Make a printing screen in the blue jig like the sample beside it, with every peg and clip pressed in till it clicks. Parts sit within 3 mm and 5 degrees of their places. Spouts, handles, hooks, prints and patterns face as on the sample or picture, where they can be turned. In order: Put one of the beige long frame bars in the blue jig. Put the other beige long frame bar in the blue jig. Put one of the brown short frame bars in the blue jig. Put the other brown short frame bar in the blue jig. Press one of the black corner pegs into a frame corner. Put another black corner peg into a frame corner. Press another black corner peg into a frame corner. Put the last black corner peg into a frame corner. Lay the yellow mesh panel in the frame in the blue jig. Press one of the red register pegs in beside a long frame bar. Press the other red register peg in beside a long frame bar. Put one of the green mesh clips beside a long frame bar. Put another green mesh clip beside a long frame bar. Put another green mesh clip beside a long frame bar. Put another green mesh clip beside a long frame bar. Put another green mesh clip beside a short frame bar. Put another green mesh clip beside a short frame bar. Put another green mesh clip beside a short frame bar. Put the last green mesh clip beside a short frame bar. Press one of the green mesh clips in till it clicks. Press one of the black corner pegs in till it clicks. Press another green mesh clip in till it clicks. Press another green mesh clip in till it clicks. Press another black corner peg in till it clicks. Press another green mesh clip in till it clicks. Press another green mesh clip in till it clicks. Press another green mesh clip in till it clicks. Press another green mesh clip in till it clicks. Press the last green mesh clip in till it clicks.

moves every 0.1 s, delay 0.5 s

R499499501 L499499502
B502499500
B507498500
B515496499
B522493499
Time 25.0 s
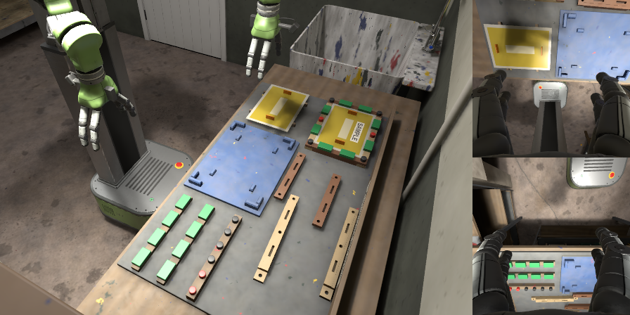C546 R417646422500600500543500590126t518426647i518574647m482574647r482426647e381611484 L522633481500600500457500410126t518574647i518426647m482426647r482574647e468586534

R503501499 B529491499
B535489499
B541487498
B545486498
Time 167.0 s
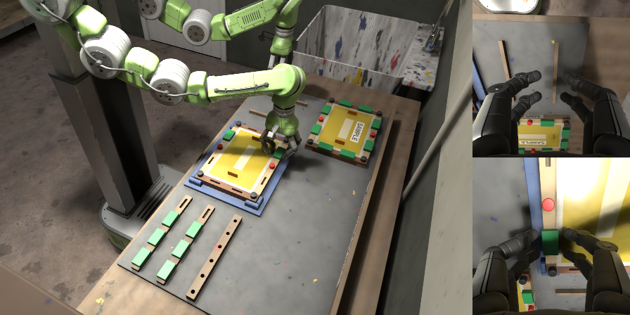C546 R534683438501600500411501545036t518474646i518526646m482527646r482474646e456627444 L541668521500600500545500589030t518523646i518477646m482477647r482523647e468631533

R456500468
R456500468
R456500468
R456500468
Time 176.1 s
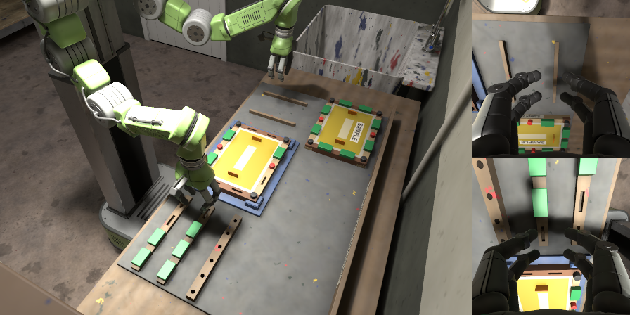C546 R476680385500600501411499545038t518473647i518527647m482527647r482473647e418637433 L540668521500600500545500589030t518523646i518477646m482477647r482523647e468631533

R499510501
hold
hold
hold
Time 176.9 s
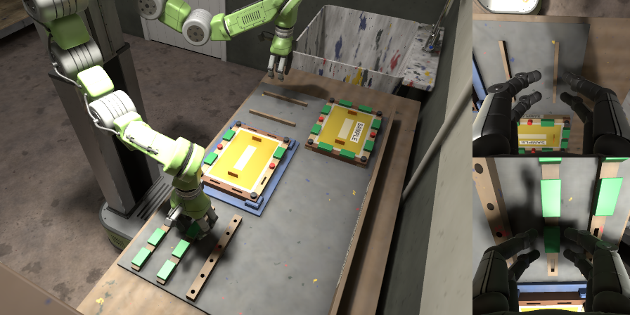C546 R474688373500600500411500545038t518473647i518527647m482527647r482473647e420639427 L540668521500600500545500589030t518523646i518477646m482477647r482523647e468631533

R498505500t500505500i500494500m500494500r500505500
Rt500506498i500491497m500492497r500509497
R499500501501500499500t500513495i500480492m500481492r500520492
R499500501t500520491i500471486m500471486r500530486
R499500501500500500500t500521490i500470485m500470485r500531485
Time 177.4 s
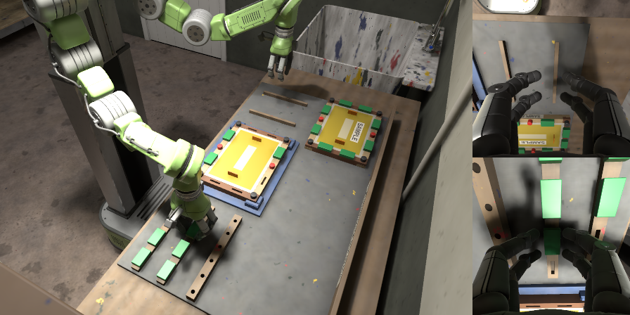C546 R474690373500600500411500545030t518477647i518523647m482523647r482477647e420639427 L540668521500600500545500589030t518523646i518477646m482477647r482523647e468631533

hold
R500498500t500521491i500470485r500530485
R500495500
R499490501m500470485
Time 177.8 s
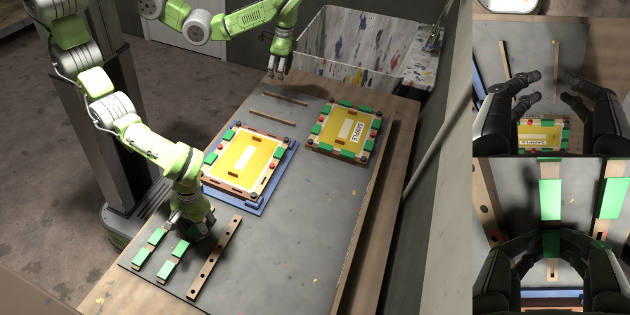C546 R474692373500600500411500545021t518481646i518518646m482519646r482481646e420640427 L540668521500600500545500589030t518523646i518477646m482477647r482523647e468631533

R499482501
R500476501
R504475505
R511478510
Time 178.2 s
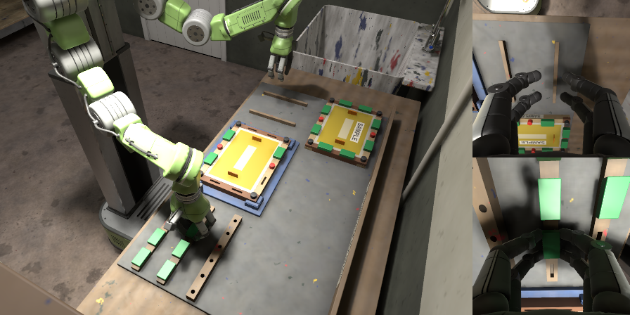C546 R473692373500600500411500545020t518482645i518518646m482518646r482482646e420640427 L540668521500600500545500589030t518523646i518477646m482477647r482523647e468631533

R522485518
R531492526
R537497532
R540499533
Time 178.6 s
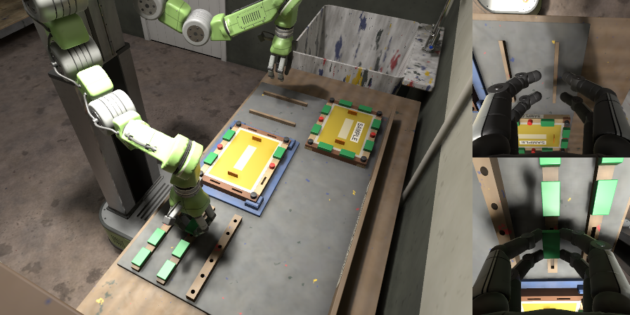C546 R474686373500600500411500545020t518482646i518518646m482518646r482482646e420637426 L540668521500600500545500589030t518523646i518477646m482477647r482523647e468631533

R540499534
R539499534
R539499534
R540499533
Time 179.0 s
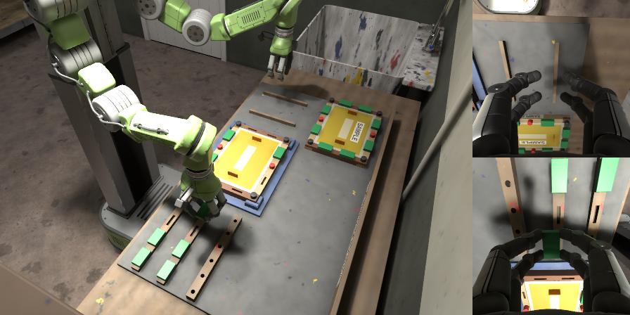C546 R482679380500600500411500545020t518482646i518518646m482518646r482482646e425635427 L540668521500600500545500589030t518523646i518477646m482477647r482523647e468631533

R539500532
R535501530
R527504524
R518508516
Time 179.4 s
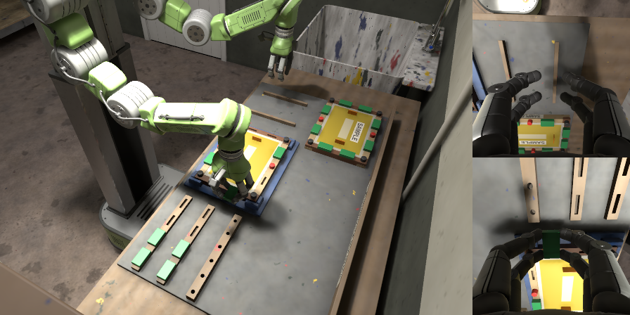C546 R498678392499600500411499545020t518482646i518518646m482518646r482482646e434633430 L541668521500600500545500589030t518523646i518477646m482477647r482523647e468631533

R508509507
R501506502
R498503499
hold
